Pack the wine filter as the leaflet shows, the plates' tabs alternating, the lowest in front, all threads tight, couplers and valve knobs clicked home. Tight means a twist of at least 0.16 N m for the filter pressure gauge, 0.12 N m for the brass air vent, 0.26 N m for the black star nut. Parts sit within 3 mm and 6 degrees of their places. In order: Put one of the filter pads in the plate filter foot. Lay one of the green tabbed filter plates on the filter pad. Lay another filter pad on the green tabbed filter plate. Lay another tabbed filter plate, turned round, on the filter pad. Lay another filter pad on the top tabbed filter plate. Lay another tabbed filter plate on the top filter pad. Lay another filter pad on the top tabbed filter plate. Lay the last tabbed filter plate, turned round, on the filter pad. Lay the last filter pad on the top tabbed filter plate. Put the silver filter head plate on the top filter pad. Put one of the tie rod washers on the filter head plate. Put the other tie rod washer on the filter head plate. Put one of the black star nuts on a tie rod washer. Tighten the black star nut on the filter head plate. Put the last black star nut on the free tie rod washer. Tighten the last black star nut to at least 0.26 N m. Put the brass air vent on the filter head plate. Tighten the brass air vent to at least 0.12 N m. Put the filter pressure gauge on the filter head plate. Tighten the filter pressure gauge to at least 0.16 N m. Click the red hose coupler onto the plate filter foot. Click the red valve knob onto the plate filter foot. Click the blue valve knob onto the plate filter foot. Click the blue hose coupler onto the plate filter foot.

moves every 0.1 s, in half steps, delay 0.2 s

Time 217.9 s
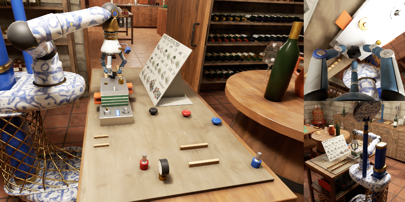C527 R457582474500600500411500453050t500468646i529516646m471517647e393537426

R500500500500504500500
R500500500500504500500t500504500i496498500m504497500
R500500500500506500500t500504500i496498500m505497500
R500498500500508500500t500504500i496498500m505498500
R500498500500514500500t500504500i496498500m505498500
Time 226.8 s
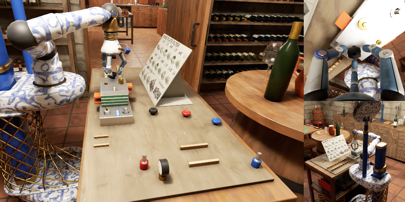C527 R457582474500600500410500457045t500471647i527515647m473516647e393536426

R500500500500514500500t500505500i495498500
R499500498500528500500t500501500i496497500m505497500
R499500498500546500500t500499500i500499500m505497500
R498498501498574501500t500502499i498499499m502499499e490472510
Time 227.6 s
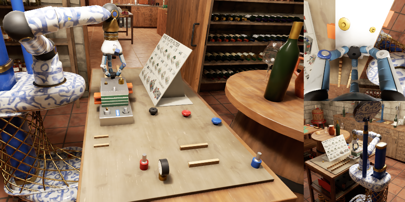C527 R457583474500600499402500521031t500476647i521512646m480512647e390530429

R498498501500616500500t500535478i462477468
R498496501500616500500
R498496501500616500500t500534479
R498498501500614500500e484450539
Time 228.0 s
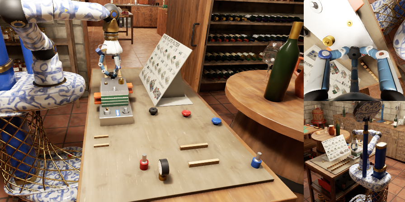C527 R457583474500600500450500587030t500477646i519512646m481512646e386518434

R498498501501614502500
R498496501501616502500
R498498501500616500500
R498498501500616500500e493452558
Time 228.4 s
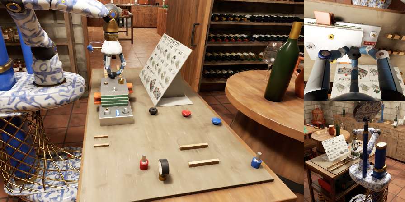C527 R457583474500600500531500595029t500477646i519512646m480512646e383507443

R498498501501616502500
R498498501501616502500
R498498501498614501500e500460564
R498498501498614501500
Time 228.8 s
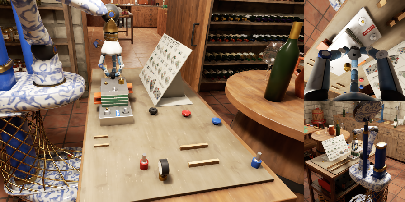C527 R457583474500600500591500541029t500477646i519512646m480512646e381497455

R498498501500616500500
R498498501500616500500e505474561
R498498501501616502500
R498498501501614502500
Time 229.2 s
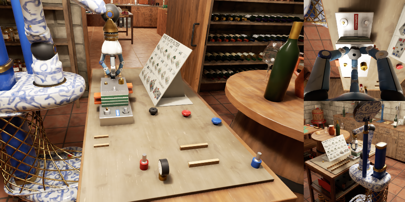C527 R457583474500600499591499459029t500477646i519512646m481512646e382489469

R500498503500614500500e506486542
R500498503500616500500
R500498503501616502500
R500498503500616503500
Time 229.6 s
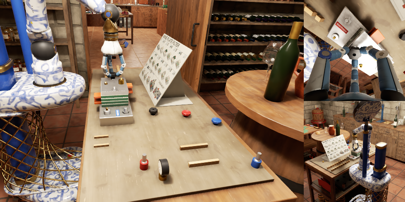C527 R457583474500600500532500405029t500477646i520512646m481512646e383486479

R500498503498612501500i462476468m537474466e503498518
R500498503500596500500
R500498503500578500500
R500498503500568500500i460478468m536473467
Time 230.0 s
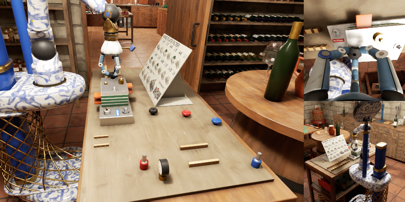C527 R457583474500600500453500412030t500477646i521511646m482513646e384484484

R501498502500564500500
R501498502501564502500i459480468m534471468
R501498502501564502500
R501498502500550500500
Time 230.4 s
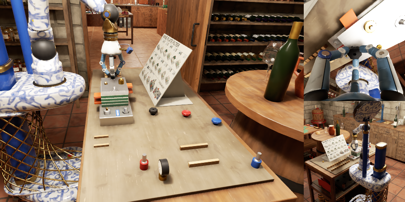C527 R456583474501600500417500444030t500477646i522509646m484514645e385484487

R500498500500534500500i458481468m533470468
R500498500501524502500
R502498499501522502500m531469468
R500498500500524500500
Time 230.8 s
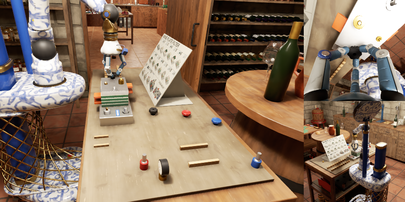C527 R456583474501600500404501472030t500477646i523509646m484514645e385484488

R500498500500522500500i456483467m531468468
R500498500501516502500
hold
R500500500500500500500
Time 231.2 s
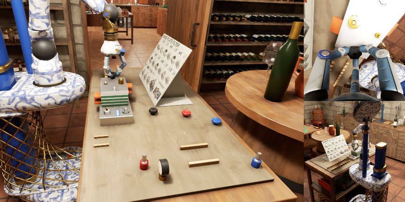C527 R457583474500600500401500486030t500477646i523509646m484514645e385484489

hold
Rt501534479i456483467m531467468
hold
hold
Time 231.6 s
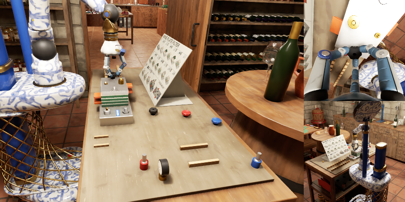C527 R457583474500600500401500485030t500477646i522510646m483513645e385484489

Rt501533480i457483468m531468468
Rt500517493i477491489m518483488
Rt500499500i499500500m501500500
Ri501500500m499500500
Rt500499500i500501500m498500500
Rt500499500i500501500m498500500
Rt500497500i501502500m497500500
Rt500491500i506506500m489503500
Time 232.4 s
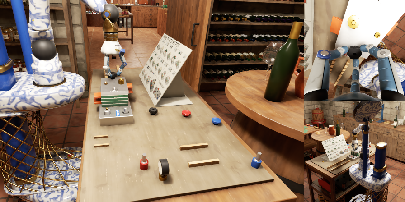C527 R457583474500600500401500486035t500474646i525510646m482515646e385484489

Rt500491500i507507500m489503500
Rt500495500i504505500m492502500
hold
R500490500
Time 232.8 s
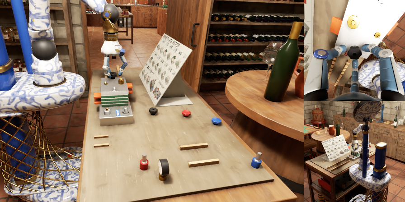C527 R457583474500600500401500487049t500467647i529515647m474517646e385484488

R500474500500498500500
R502472499500486500500
R504482495500468500500
R511490484498446501500
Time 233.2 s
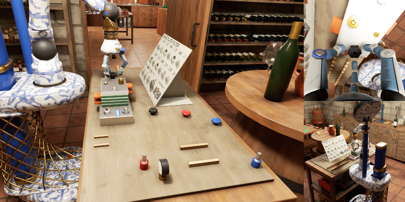C527 R457580474500600500401500486053t500465647i530517647m471518646e384483490

R520490473498428501500
R531490462498416504500
R546490448498410507500e537526428
R563494441499406506500e550538413
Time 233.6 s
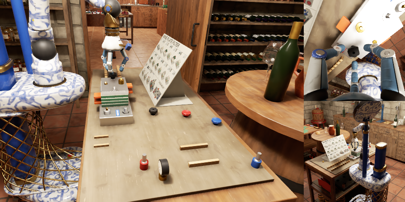C527 R459577471500600499412499452053t500465647i530517647m471518646e385484488

R578500435501406504500e562552409
R591510438500406503500e573566414
R601522438503408500500
R606536444504408499500
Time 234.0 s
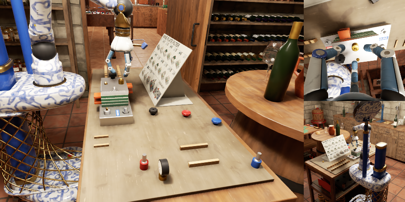C527 R471576460496600497461496408053t500466647i530517647m471518646e396492471

R604550453505406496500
R593562464505406494500
R577572476505408494500e561590468
R554572485504416495500
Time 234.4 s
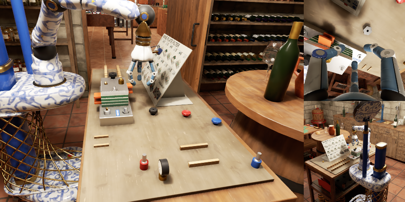C527 R492582448497600498527499404053t500466647i530517647m471518646e414510457

R530564493502430496500
R514552499499452496500
R504542502498476497500
R501528502499492498500
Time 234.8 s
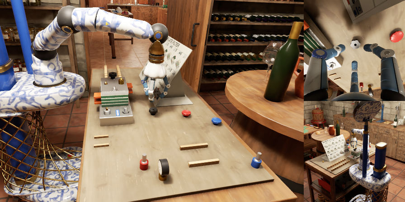C527 R504597444499600501576502435053t500466647i530517647m471518646e425526452

R500512500
hold
hold
R500502500t500499500m499500500
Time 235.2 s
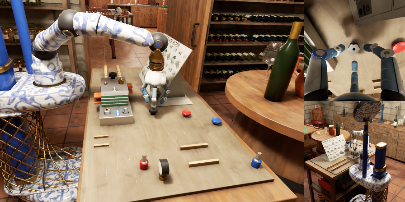C527 R505603444499600500583501444053t500466647i530517647m471518646e425528451

R499518498
R495536496499498498500
R498542497
R499534498
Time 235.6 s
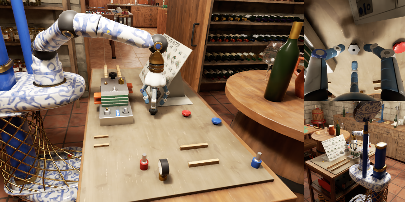C527 R505606444500600500583500444054t500465647i530517647m470518646e425529451

R500520500e500514490
Re497508492
hold
hold
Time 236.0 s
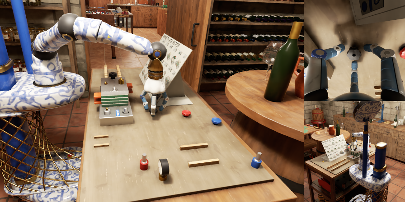C527 R504612444500600500583500445054t500465647i530517647m470518646e425531449

Rt500503500i497499500m502499500
Rt500505500i495498500m504498500
Rt500505500
Rt500505500i496497500m503498500
Rt500505500i496497500m503498500
